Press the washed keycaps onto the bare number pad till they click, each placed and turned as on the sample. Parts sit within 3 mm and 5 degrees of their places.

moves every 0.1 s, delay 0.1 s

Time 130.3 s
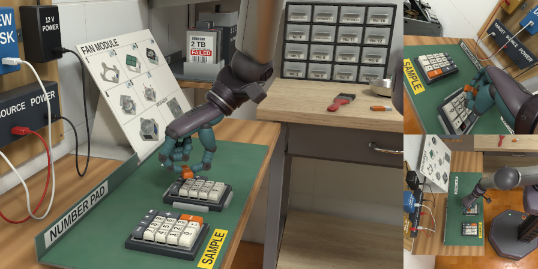C519 R494582433494599490406491468005t518532606i518560608m507543570r490541562l479539556e525458404

R531504524500446499500e486528531
R530510524500447499500e486534526
R528514522500452499500
R522518517500462499500
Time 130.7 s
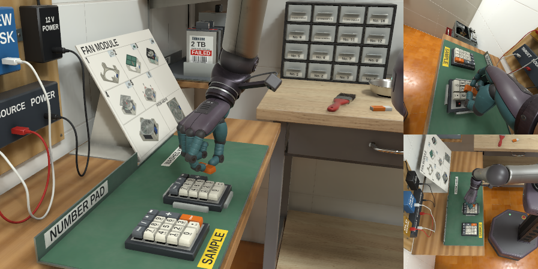C519 R502583439500599488434491425005t518532606i518560608m507543570r490541562l479539556e521466414

R515515512500474499500
R509510507500486499500
hold
hold
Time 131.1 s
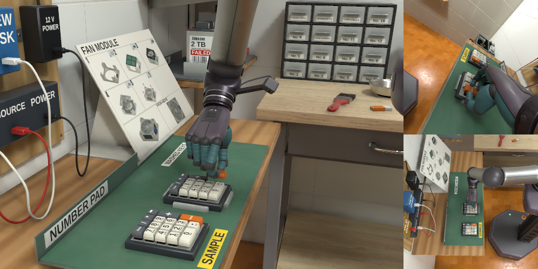C519 R508588443505599489464491407005t518532606i518560608m507543570r490541562l479539556e518474418

hold
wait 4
R501503500500499500500
R501506500
R501508500
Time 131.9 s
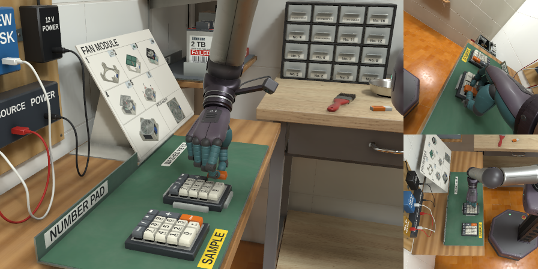C519 R508589443505599489465492407005t518532606i518560608m507543570r490541562l479539556e518475419

R501507501500499501500t499500500
Rt499500500i500499500
Rt500499500i500501500
R501500500t500497500i499504500
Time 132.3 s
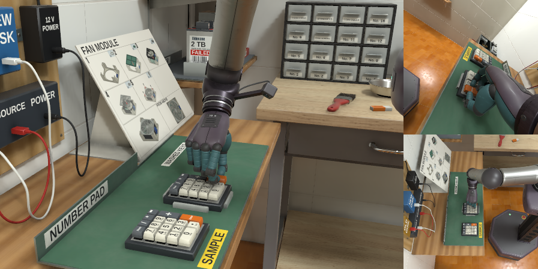C519 R508591443505599489466491406006t517531607i518560608m507543570r490541562l479539556e518477419

Rt500496501
R501500500t500498500
Ri500502500
hold
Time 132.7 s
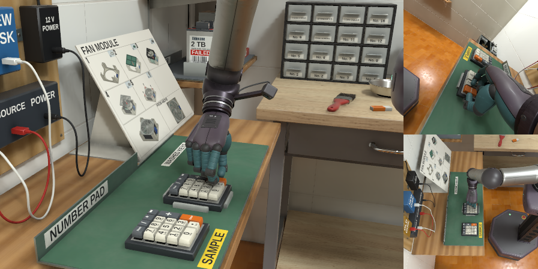C519 R508591443505599489467491406010t517528607i518564607m507543570r490541562l479539556e518477419

Ri500502501
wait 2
R501496500
R501493502502500500500
R502493509513500500500i499501500
R502495517524500501500m500500502r500500502l500500501
R502500516524500501500m500500503l500500502
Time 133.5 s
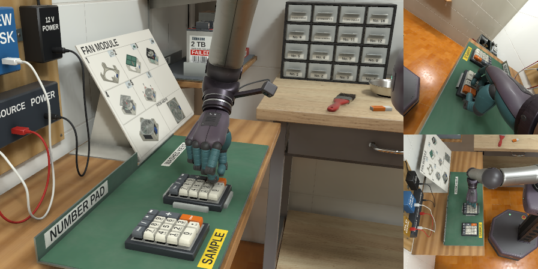C519 R508590444505600492467494406011t517528607i518566608m507543570r490541562l479539556e518475418

R502504511r500500502
R502511508m500500502r500500502l500500502
R503516507
R503516506
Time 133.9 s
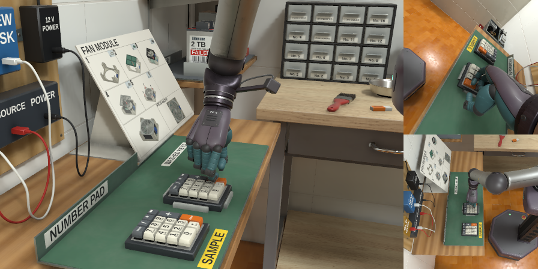C519 R508590449504599512467513407011t517528606i518565606m507543573r490541565l478539558e519473409

R503514504
Ri499505506l501500500
Ri498505507
Ri498506508
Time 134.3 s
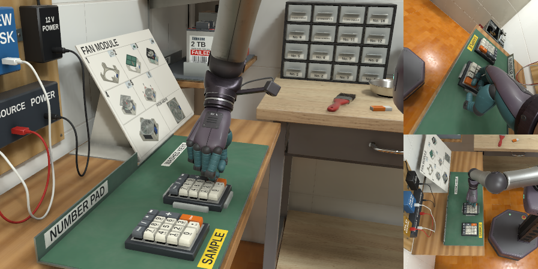C519 R508591449503599511466511406009t517528606i518562603m507543574r490541565l478539559e519474411

Ri498507508
R503510503i498508509
R502500502i498509509e501501491
R502488500t499494500i496517509e504491487
R502474503t498484506i495533512e506483487
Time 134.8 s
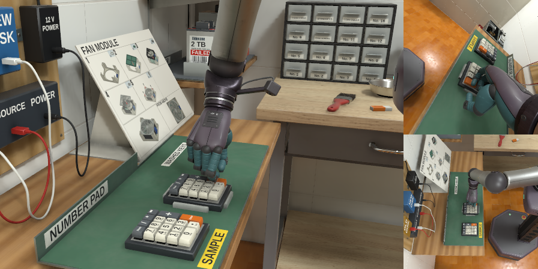C519 R508591449504599511466511407010t517528606i518563605m507543574r490541565l479539559e519474411

R503461505t498480513i497542514
R505449509t499473517i501541505
R506442511t501474511i502516503r500499501
R506443511i501500502
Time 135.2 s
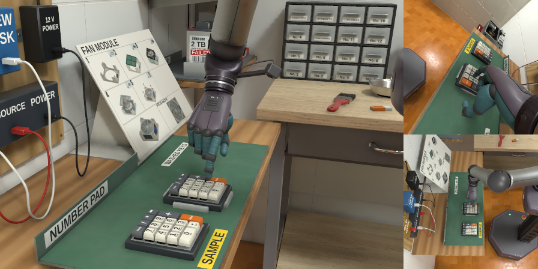C519 R509581451504599513467514407052t516507620i514606621m507543574r490541565l479539559e521467408

R505449510t499490499
R504460508i500495502
R503471506
R503483504
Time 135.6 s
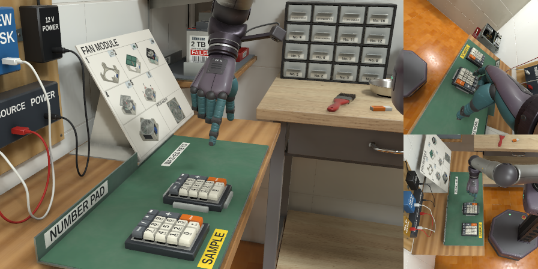C519 R510565454504599513467514407072t515488623i515607623m507543574r490540566l479539559e526456407

hold
hold
hold
hold
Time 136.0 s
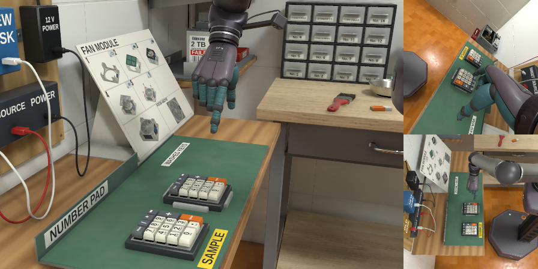C519 R511560455504599513467514407072t515487623i515606623m507543574r490540566l479539559e527453407

hold
hold
hold
hold
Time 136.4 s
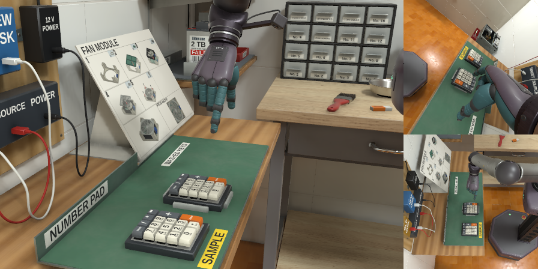C519 R511560455504599513467514407072t515487623i515606623m507543574r490540566l479539559e527453407

hold
hold
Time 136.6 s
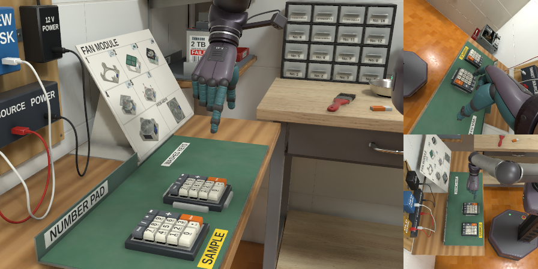C519 R511560455504599513467514407072t515487623i515606623m507543574r490540566l479539559e527453407

hold
hold
R501499500
hold
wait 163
done
